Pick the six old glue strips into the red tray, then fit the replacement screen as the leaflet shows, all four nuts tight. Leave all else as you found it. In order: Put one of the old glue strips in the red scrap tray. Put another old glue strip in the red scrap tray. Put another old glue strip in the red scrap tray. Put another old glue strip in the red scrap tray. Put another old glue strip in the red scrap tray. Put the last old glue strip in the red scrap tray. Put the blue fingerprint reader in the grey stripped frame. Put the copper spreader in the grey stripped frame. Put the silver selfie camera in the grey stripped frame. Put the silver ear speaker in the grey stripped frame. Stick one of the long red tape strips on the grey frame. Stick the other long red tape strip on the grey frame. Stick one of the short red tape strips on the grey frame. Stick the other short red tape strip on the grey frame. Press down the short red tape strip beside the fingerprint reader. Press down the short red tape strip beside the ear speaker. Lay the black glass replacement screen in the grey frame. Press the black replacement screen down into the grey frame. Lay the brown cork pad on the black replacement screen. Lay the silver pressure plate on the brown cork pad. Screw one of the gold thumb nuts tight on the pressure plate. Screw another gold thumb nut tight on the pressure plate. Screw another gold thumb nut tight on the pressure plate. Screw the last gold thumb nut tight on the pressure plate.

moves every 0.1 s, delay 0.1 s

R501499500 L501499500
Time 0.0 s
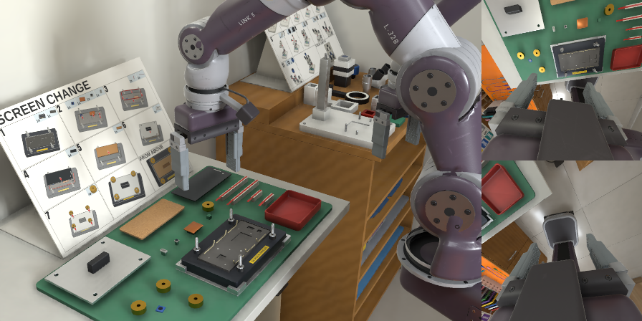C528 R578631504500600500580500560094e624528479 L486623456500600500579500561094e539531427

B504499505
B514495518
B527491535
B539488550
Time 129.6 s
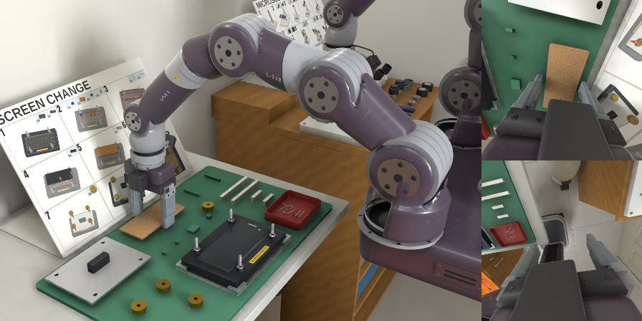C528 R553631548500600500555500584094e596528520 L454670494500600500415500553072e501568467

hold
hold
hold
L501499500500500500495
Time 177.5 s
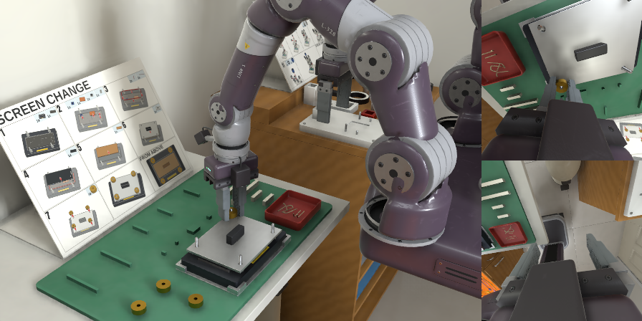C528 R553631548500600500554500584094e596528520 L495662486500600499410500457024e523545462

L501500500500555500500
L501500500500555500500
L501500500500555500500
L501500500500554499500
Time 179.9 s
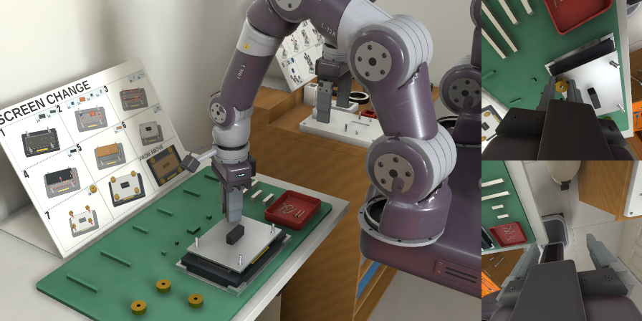C528 R553631548500600500555500584094e596528520 L495662486500600500533500405025e523545462

L501500500500514500500
L500499499500514500500
L500499499500513500500
L501499500500508500500
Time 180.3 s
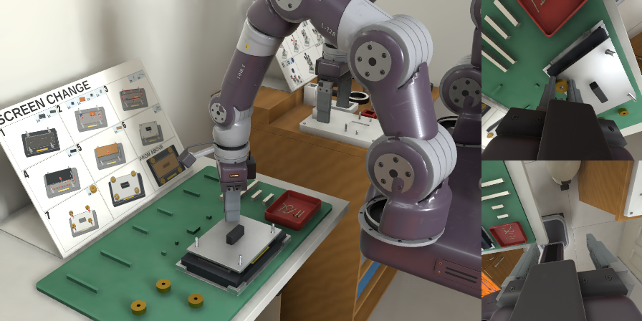C528 R553631548500600500555500584094e596528520 L495662486500600500510500401024e523545462

hold
hold
hold
L501499499500511500500
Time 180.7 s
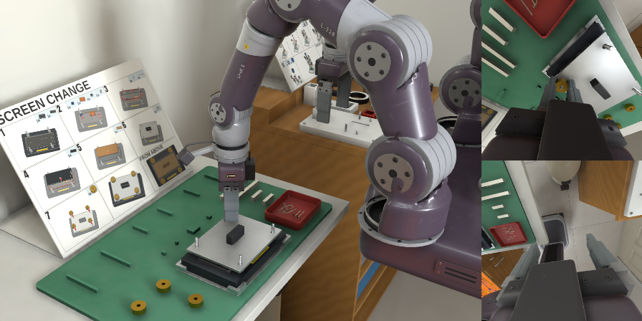C528 R553631548500600500555500584094e597528520 L495662486500600500503500400024e523545462

L501499499500521500500
L501499499500515500500
hold
hold
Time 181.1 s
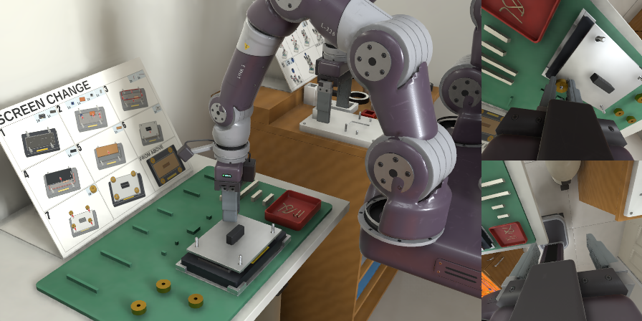C528 R553631548500600500555500584094e597528520 L495662486500600500485500401023e523545462

L500499500500503500510
L500499500500503500509
hold
L501500499
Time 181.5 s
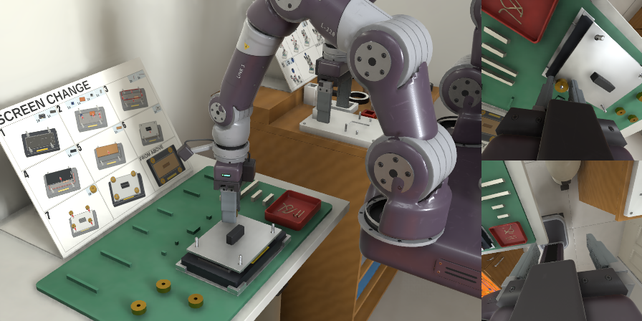C528 R553631548500600500555500584094e597528520 L495662486500600500483500401032e523545462

L501498499
L501492499
L500485498500498501500
L498483489500489501500
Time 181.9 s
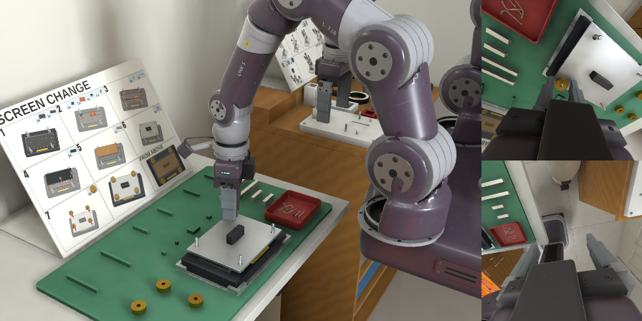C528 R553631548500600500555500584094e597528520 L495660486500600500483500402032e524544462

L496483480500479500500
L494488476500469499500
L493495475500461500504
L494498476500457500500
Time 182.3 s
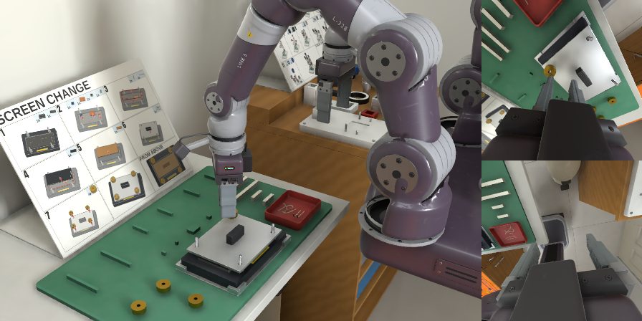C528 R553631548500600500555500584094e596528520 L493654477500600500520500402032e526539455

L495499478500456500500
L495500479499456500500
L496500479499456500500
L496499480499456500500
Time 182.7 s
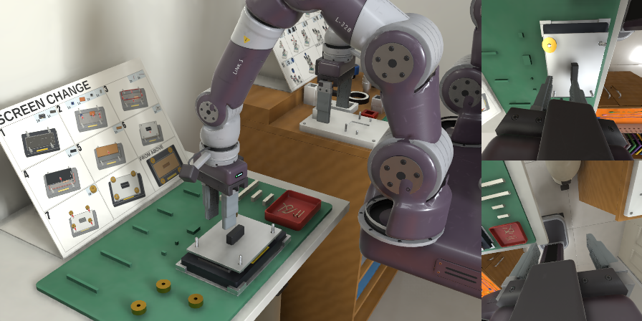C528 R553631548500600500555500584094e596528520 L490654468500600500577500436036e525538450

L496499481499456500500
L496499481500455500500
L496499481500455501500
L495499481499455500500
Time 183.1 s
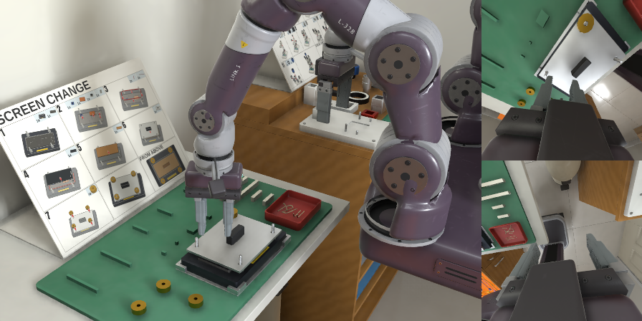C528 R553631548500600500555500584094e596528520 L488654459500600500600500500036e524538445

L495499481499456500500
L496499481500456500500
L496499481500456501500
L495499480499456501500
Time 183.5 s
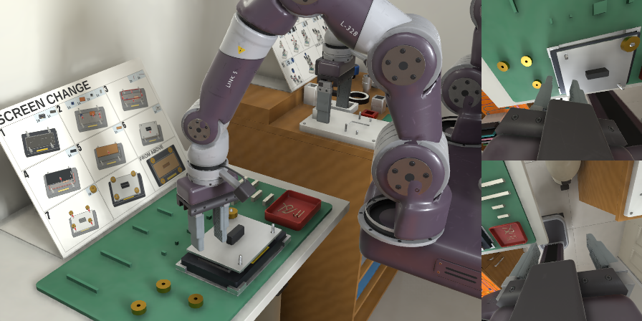C528 R553631548500600500555500584094e596528520 L485654451500600500577500564036e522537441

L495500479500456500500
L495500478500457500500
L495501477499458500500
L494505476499461500500
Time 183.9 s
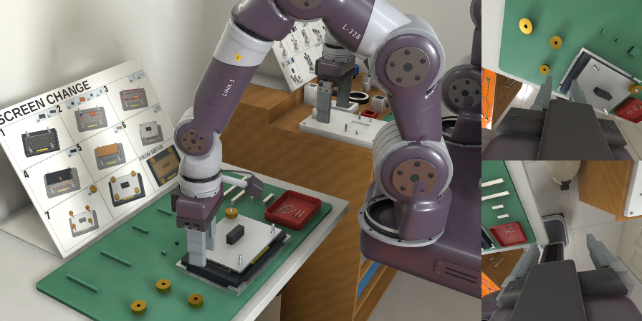C528 R553631548500600500555500584094e596528520 L483654441500600500520500598036e521538436

L494510477500466500500
L496517482500479501500
L498522489499492501500
L499519495
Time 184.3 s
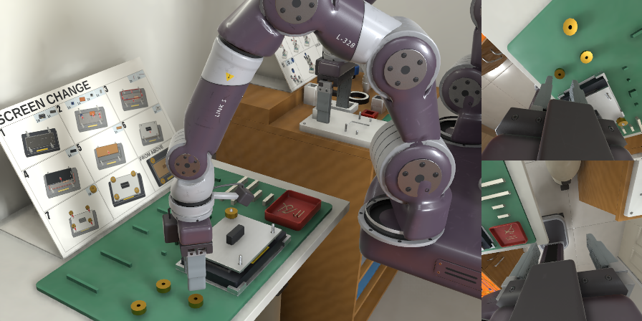C528 R553631548500600500555500584094e597528520 L480660432500600500478500598036e517541432

L500512499
L502506500
hold
hold
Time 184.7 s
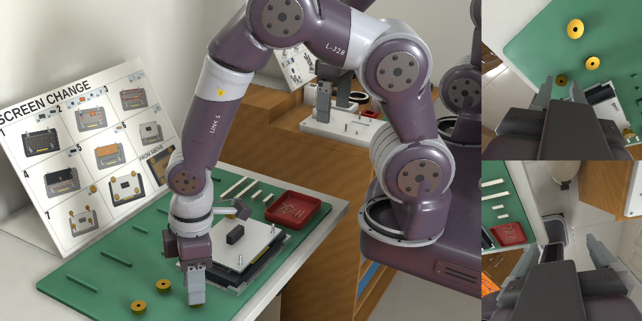C528 R553631548500600500554500584094e596528520 L480665432500600499478501597036e512545431

hold
hold
L501505500
L502511500
L502512500
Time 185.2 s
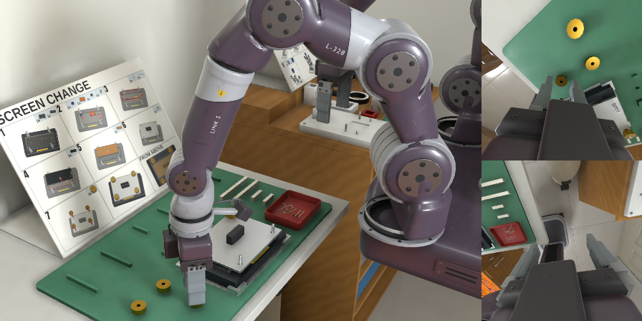C528 R553631548500600500555500584094e596528520 L480666432500600499478501598036e512546431

L502510500
L502505500
L501501500
hold
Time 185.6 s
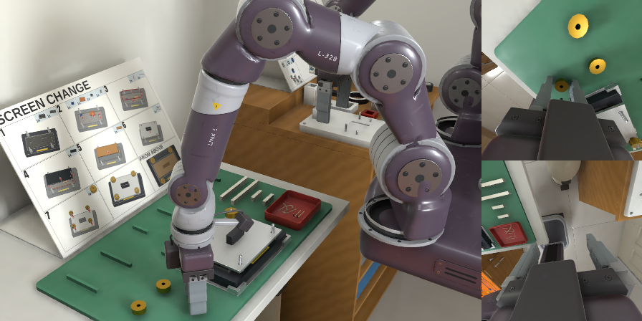C528 R553631548500600500555500584094e596528520 L481671432500600499478501598036e509549431

L501499500500500500485
hold
hold
hold
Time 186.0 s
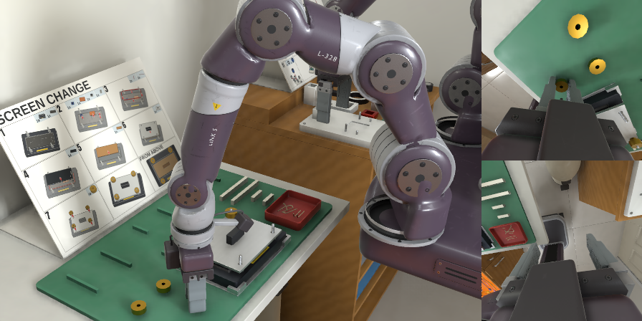C528 R553631548500600500555500584094e596528520 L481671432500600499478501598025e509549431

hold
L501499500500500500495
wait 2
L501493500
L501484500
L504473502500498500500
L507465504500494500500
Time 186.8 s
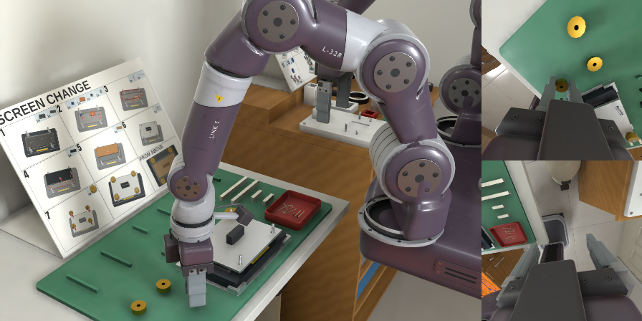C528 R552631548500600500555500584094e596528520 L481666432500600499478501597025e511547431

L511471506501480500500
L514482508501464500500
L514490509500457499500
L514495509500456499500
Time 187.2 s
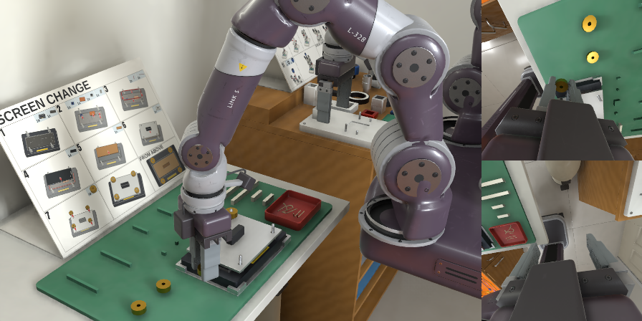C528 R553631548500600500555500584094e596528520 L485655435499600500442500581025e521538432

L514497508500455500500
L513498508501454501500
L513499508501454501500
L514499507500455500500
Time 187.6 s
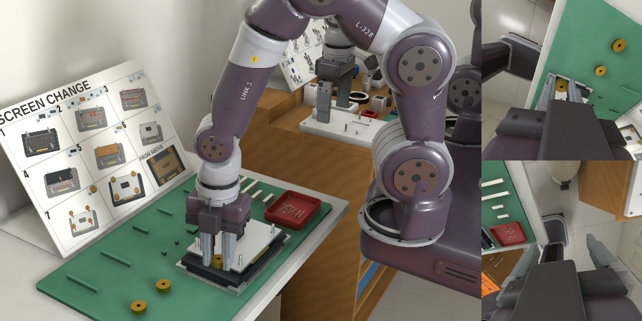C528 R553631548500600500555500584094e596528520 L491655439500600500403500525025e525536434

L513499507500455500500
L513500508501455500500
L513499509501457500500
L514499508500460500500
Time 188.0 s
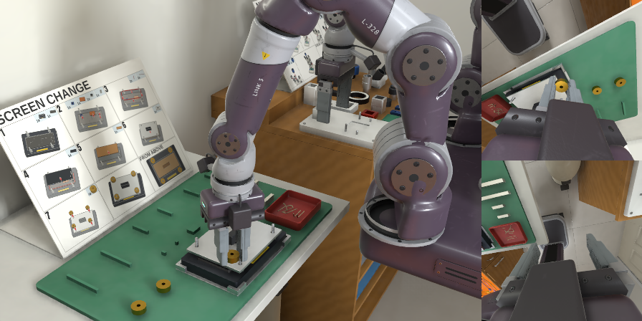C528 R553631548500600500555500584094e596528520 L497655442500600500410500457025e528535436

L513500507500467500500
L511500506500475500500
L509500505500483500500
L507500504501491500500
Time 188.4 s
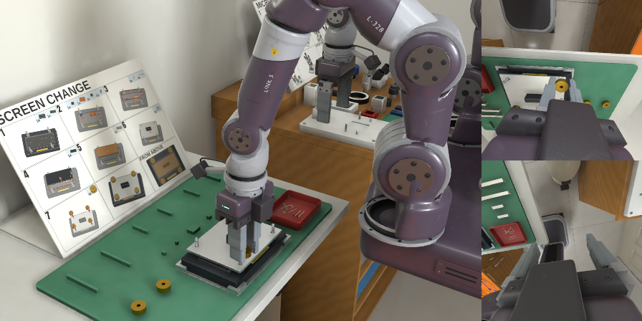C528 R553631548500600500555500584094e596528520 L502655445500600499438499421025e531534438

L503500502501496500500
hold
hold
hold
hold
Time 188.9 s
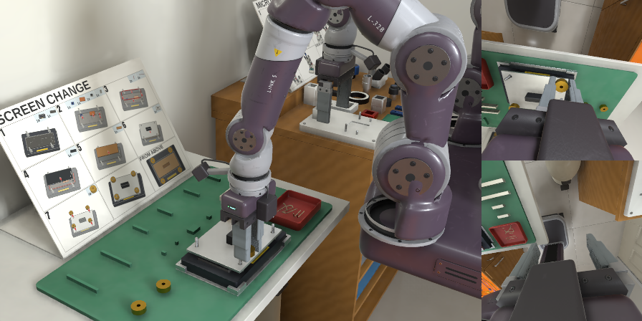C528 R553631548500600500555500584094e596528520 L503655446500600500443500418025e531534438

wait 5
L497500502
L494500505
L493501505
L494501504
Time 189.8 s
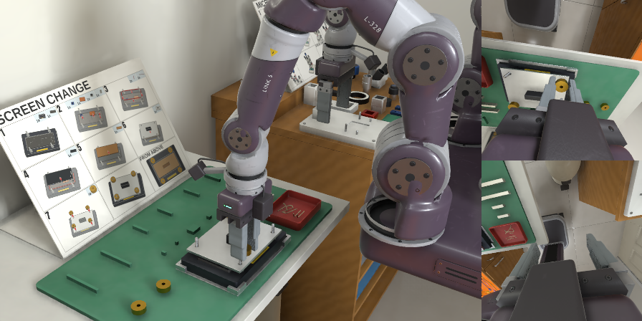C528 R553631548500600500555500584094e596528520 L501655447500600500443500418025e530534439

hold
hold
hold
hold
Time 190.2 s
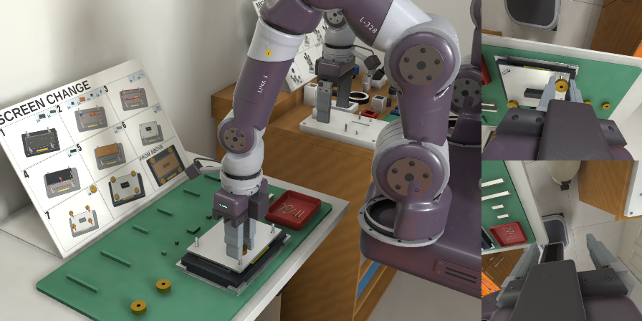C528 R553631548500600500555500584094e596528520 L499656448500600500443500418025e529535440

L501500500
L501502500
L500504500
L500504500
L501504500
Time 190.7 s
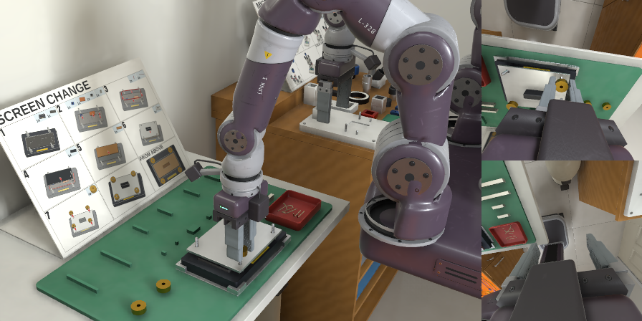C528 R553631548500600500555500584094e596528520 L499657448500600500443500418025e528536440

L501505500
L501505499
L501504499
L501504500
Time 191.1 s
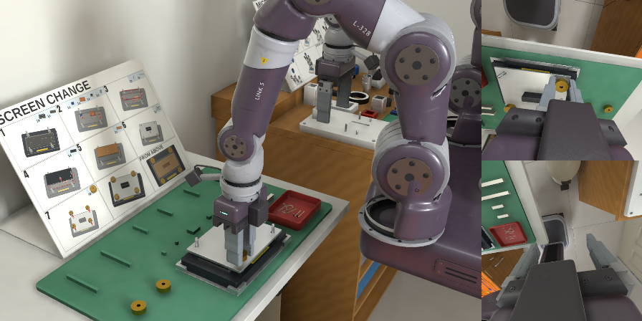C528 R553631548500600500555500584094e596528520 L500659448500600500443500418025e526537440

L500503500
L501499500
hold
hold
